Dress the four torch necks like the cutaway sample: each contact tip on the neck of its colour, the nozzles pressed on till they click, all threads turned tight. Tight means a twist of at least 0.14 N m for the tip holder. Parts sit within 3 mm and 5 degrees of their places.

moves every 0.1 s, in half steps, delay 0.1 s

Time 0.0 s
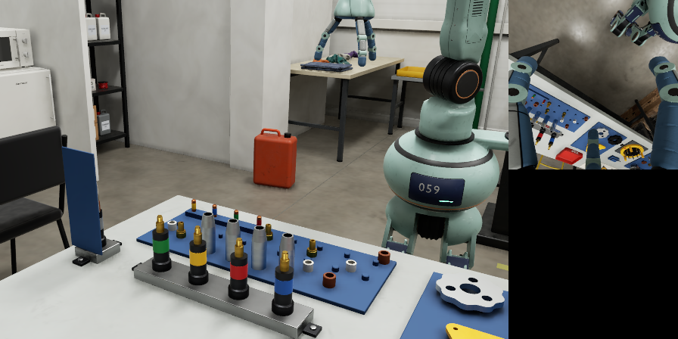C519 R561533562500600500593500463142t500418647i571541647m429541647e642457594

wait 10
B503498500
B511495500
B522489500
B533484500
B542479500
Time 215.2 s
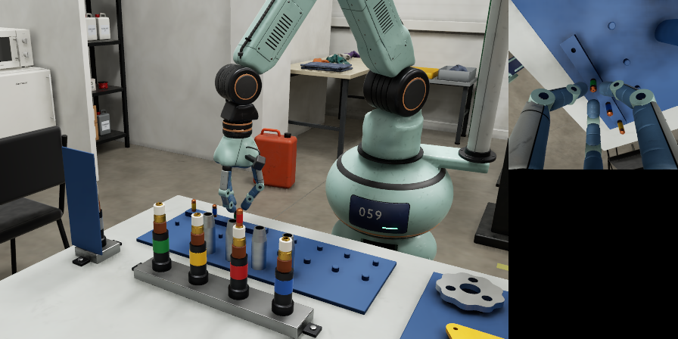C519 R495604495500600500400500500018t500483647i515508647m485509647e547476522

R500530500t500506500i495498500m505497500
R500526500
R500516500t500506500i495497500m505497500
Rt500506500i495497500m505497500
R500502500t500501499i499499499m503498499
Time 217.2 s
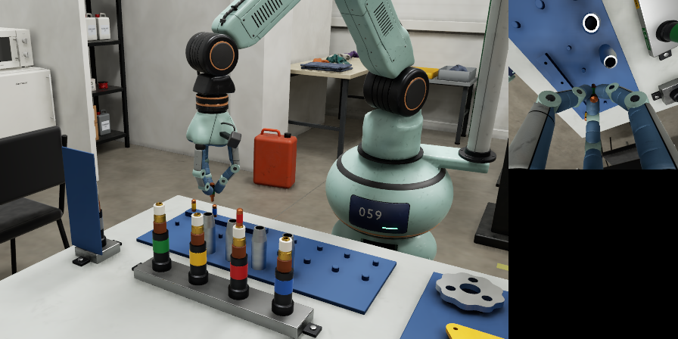C519 R482586475500600500400500500005t500490646i509506646m491505646e545478518

R448460418t500509495i489493493m512495493
R449462420t500510495i488492492m514494492
R449466420i487491492
R452472423t500510495
R463486440
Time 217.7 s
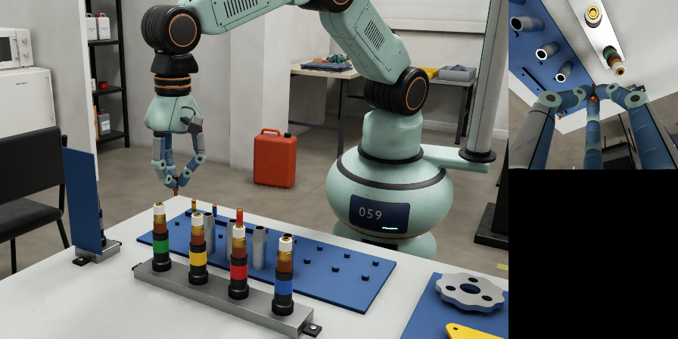C519 R468576453500600501400500500005t500490646i509506646m491505646e536493508

R477498462
R489502483
hold
hold
hold
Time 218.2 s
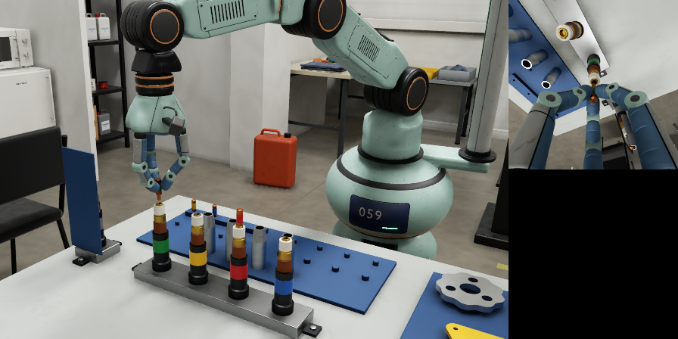C519 R463575446500600500400500500005t500490646i509506646m491505646e530505502

hold
R500502500
R500506497
R500508497
R500510500
R500512500
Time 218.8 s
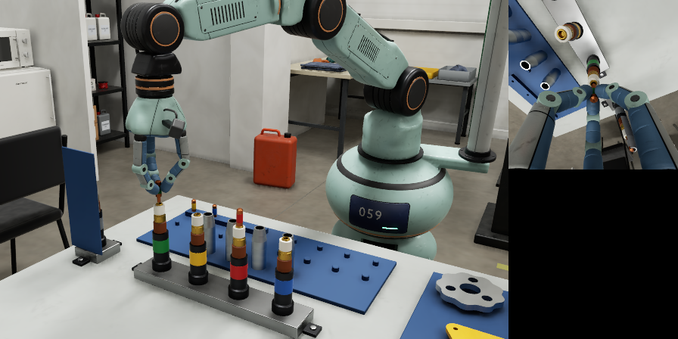C519 R463576446500600500400500500005t500490646i509506646m491505646e530505502

R500512500
R500510500
R500510500
R500510500
hold
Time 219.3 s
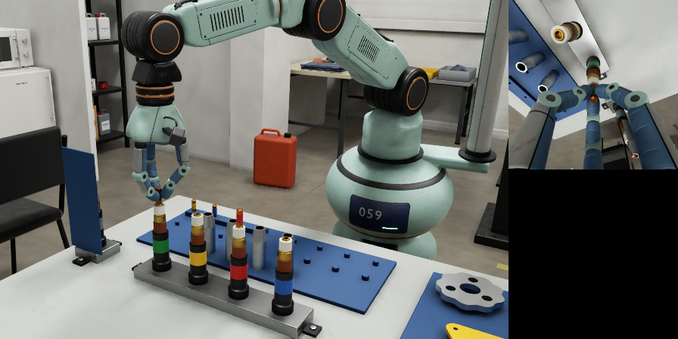C519 R463579446500600500400500500005t500490646i509506646m491505646e530506502

R500500500
hold
hold
hold
hold
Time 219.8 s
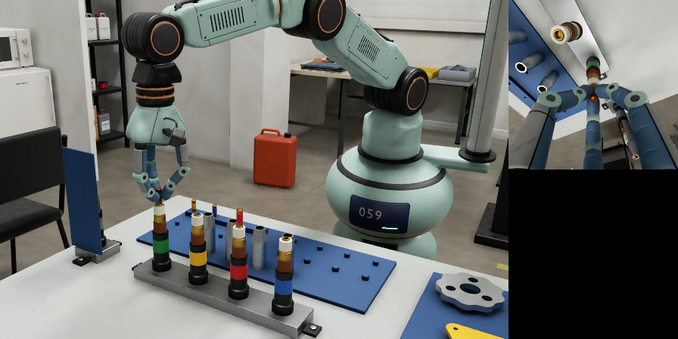C519 R463579446500600500400500500005t500490646i509506646m491505646e530506502

hold
Rt500506497i492495495m509496496
Rt500501499i498499499m502499499
Rt500498500i501501500m499501500
Rt500496500i503502500m497502500
Rt500496500i503502500m497502500
hold
Rt500498500
Ri501500500m499501500
R500494500t500498500i501500500m498501500
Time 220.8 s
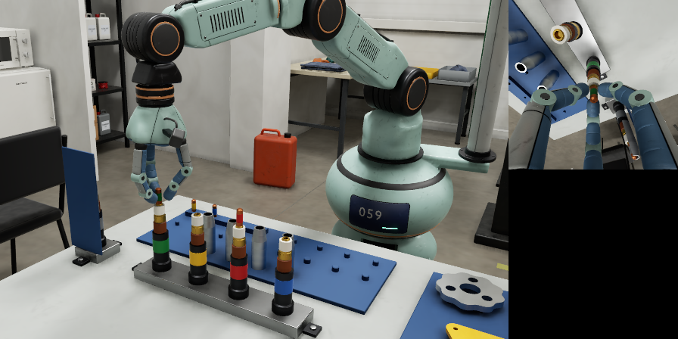C519 R463579446500600500400500500014t500485646i513508647m487507647e530506502

R500480500i501500500
R500468503
R500462510
R503474526
R505502553
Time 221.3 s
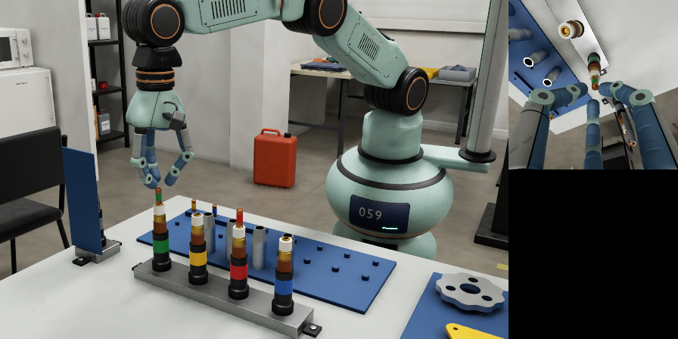C519 R464572447500600500400500500017t500483646i514508647m485508647e530504503

R508526576
R510538590
R508542592
R510546590
R510550590
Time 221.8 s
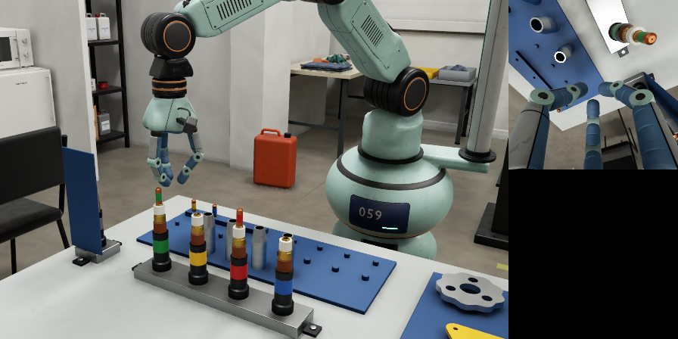C519 R466581470500600500400500500017t500483646i514508647m485508647e535489513

R509548589
R507550590
R510550590
R510550588
R508548585
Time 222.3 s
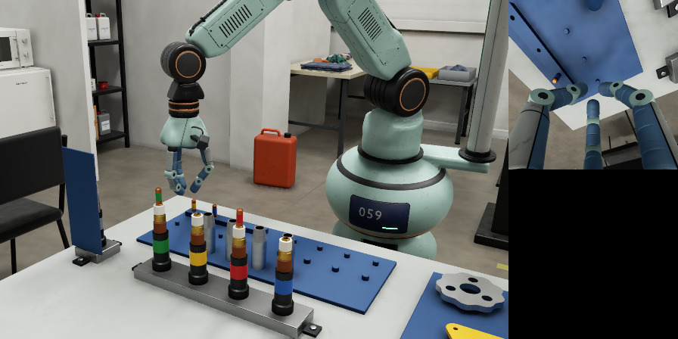C519 R469595494500600500400500500017t500483646i514508647m485508647e536483522

R507544575
R505532553
R503518532
hold
R501502502
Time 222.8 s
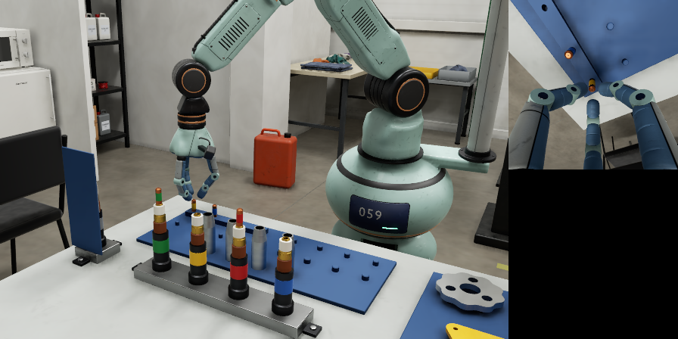C519 R470603510500600500400500500017t500483646i514508647m485508647e533482528

hold
R500500500
R500506500
R502520499
R503528497t500504500i496497500m505497500
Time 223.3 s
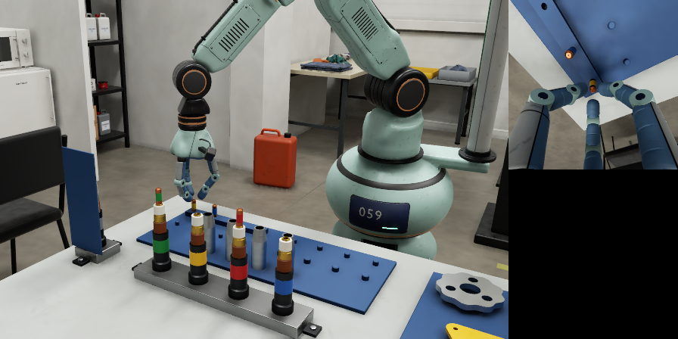C519 R470605510500600500400500500017t500483646i514508647m485508647e533483528

R503524500
R501514502t500504500i495497500
Rt500504500i495497500m505497500
Rt500504500i497499500m505497500
Rt500501499i497499498m503498498
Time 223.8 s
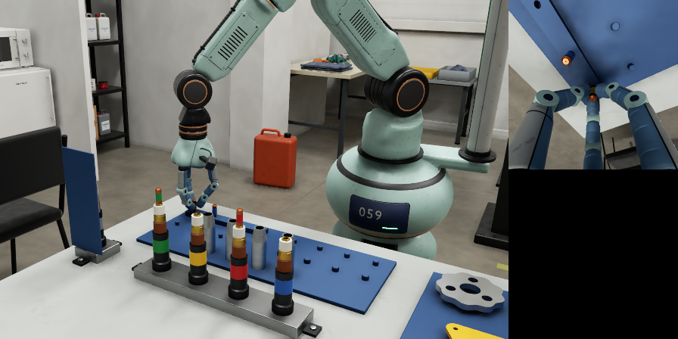C519 R471609509500600500400500500007t500488647i510505648m490506648e531485527

R500502500t500504497i492495494m508496494
Rt500507496i489493493m511494493
Ri490494494m510495494
R500494500i490495495
R500478500
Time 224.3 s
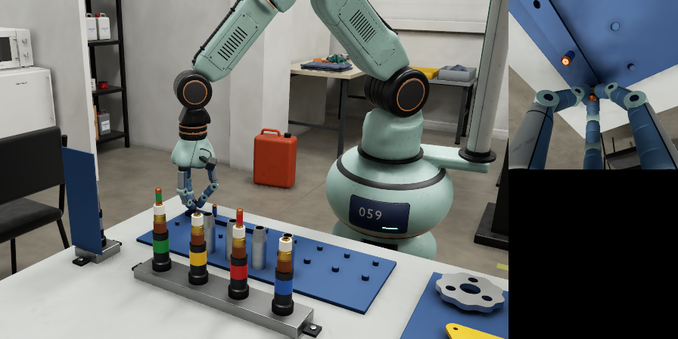C519 R471609509500600500400500500005t500489646i509505646m491505646e531485527

R501460494m510495494
R503450482i489494494
R506446464t500507496m511494494
R509448436t500508496
R511450410
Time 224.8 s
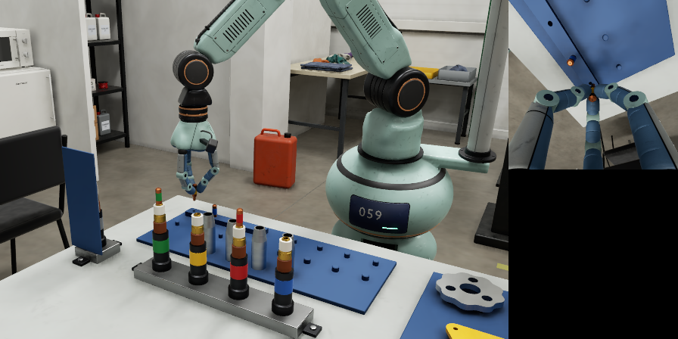C519 R472597504499600500400499500005t500489646i509505646m491505646e536481527

R514456400i489493493m512494493
R514460400t500508496i488493493
R514460400499500498500t500509495i488492492m513494492
R513462399i487492492m514493492
R513464399
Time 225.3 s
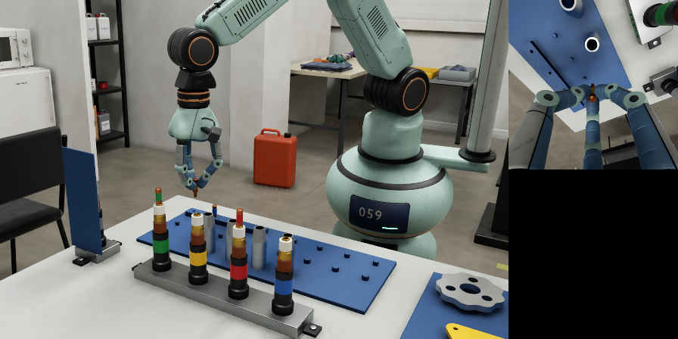C519 R475585476500600500400500500005t500489646i509505646m491505646e541481518

R514466398
R514468398
R514468398
R513472399
R513482412
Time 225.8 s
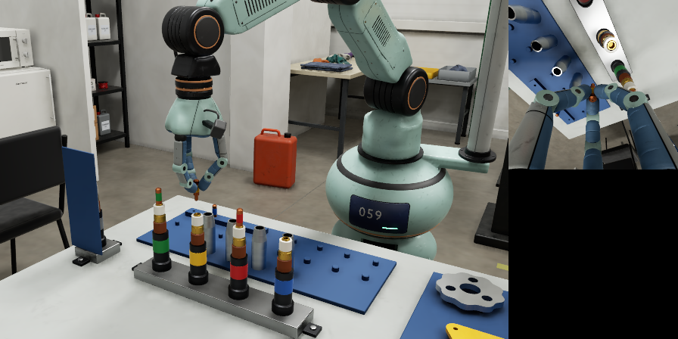C519 R479576448500600501400500500005t500489646i509505646m491504646e541489507

R509494436
R505500462
hold
R499500498
hold
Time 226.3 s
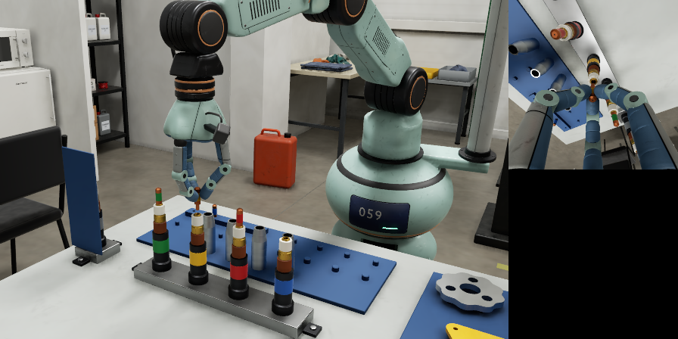C519 R480574436500600500400500500005t500489646i509505646m491504646e539498499

R500500500
hold
R500504497
R500508497
R499510498
R500510500i488491492m514494492
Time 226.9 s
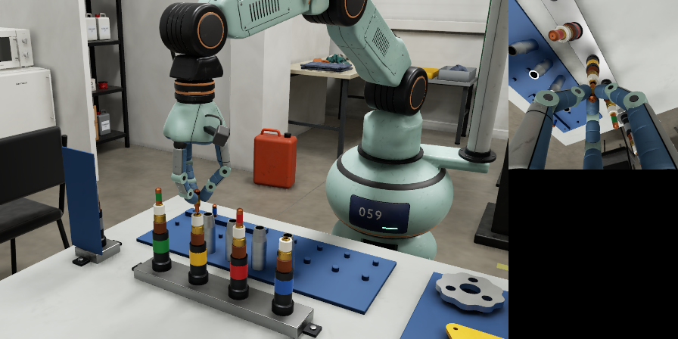C519 R480576435500600500400500500005t500489646i509505646m491504646e539499498

R500512500
R500512500
R500512500
R500510500
R500508500
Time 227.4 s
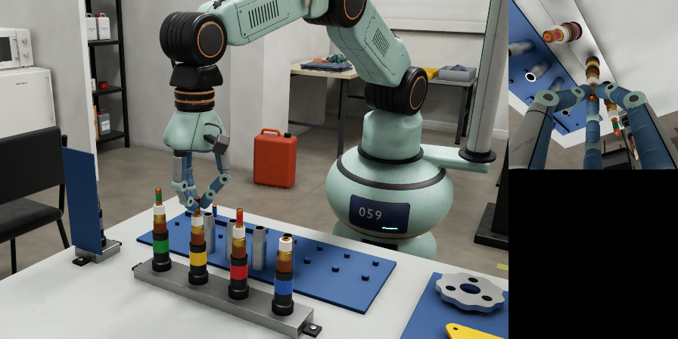C519 R480579435500600500400500500005t500489646i509504646m491505646e539500498

hold
R500500500
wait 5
Rt500508496i490493493m512495493
Rt500503499i496497498m505498498
Rt500499500i501500500m499500500
Rt500497500i502501500m498501500
Rt500497500i502501500m497502500
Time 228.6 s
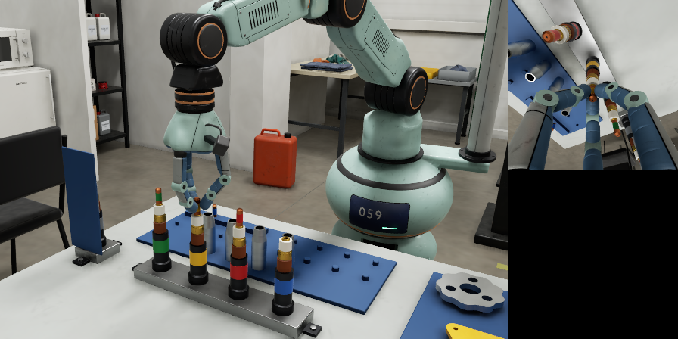C519 R480579435500600500400500500007t500488646i510505647m490505647e539500498

hold
Rt500500499i501501500m499501500
Rt500500501i502502500m498501500
Rt500498501i503502500m498502500
R500488500i503502500
R498472501t500498500
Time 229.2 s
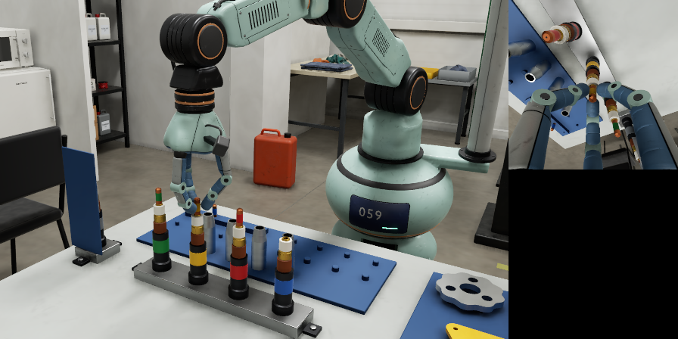C519 R480579435500600500400500500014t500485646i513507646m487507646e539500498

R500462516
R502460537m499500500
R502478566
R503506586
R502528594
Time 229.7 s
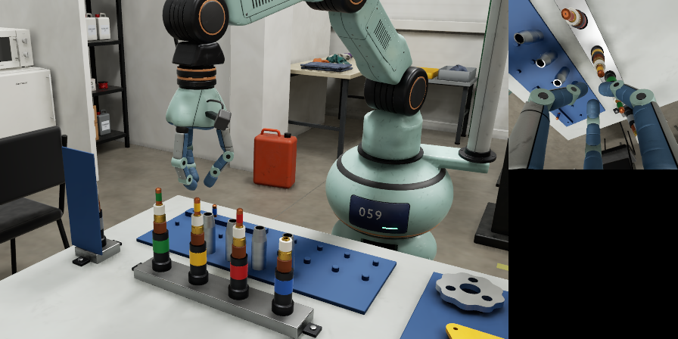C519 R480571443500600500400500500018t500483646i515508646m485508647e542491504

R502540594
R504546593
R504548590
R503550588
R502552587
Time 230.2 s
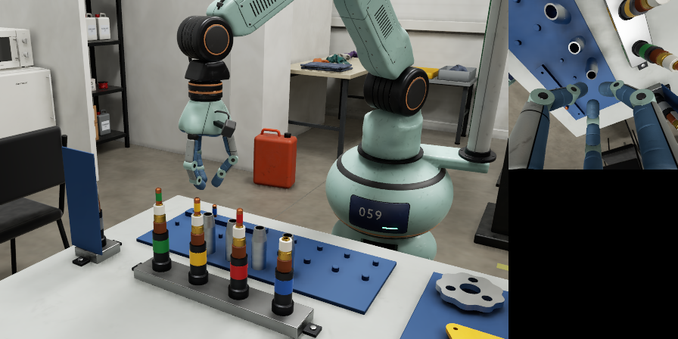C519 R482582469500600499400500500018t500483646i515508646m485508647e545480516

R503554586
R503554583
R502554581
R502554578
R501544561
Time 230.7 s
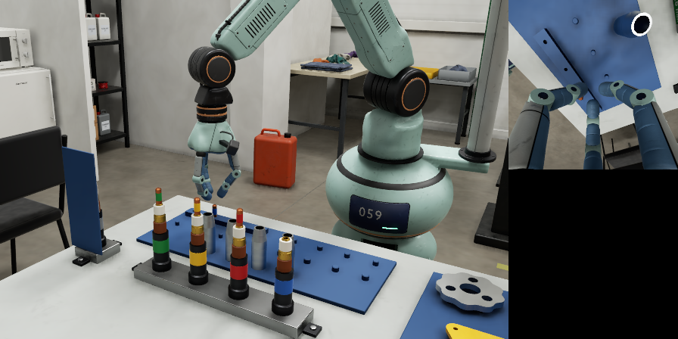C519 R482597493500600500400500500018t500483646i515508646m485508647e543478523

R500528541
R501514520
hold
hold
R500516500
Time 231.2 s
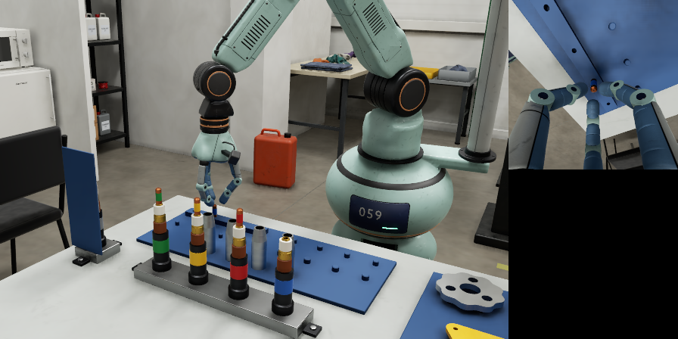C519 R483604503500600500400500500018t500483646i515508646m485508647e540478525

R500530500t500505500i496498500m504498500
R500528500
R500516500t500505500i496498500m505498500
Rt500505500i496498500m505497500
R500502500t500505500i496498500m505497500
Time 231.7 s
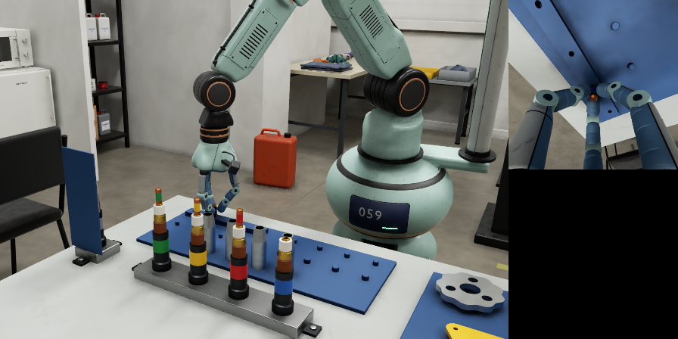C519 R483609503500600500400500500010t500488646i511507647m489507647e537481524

Rt500501499i498499499m502499499
Rt500504497i493496495m507496495
Rt500508495i488493492m512493492
Rt500510494i486492491m514492491
R500496500t500510495i487493492
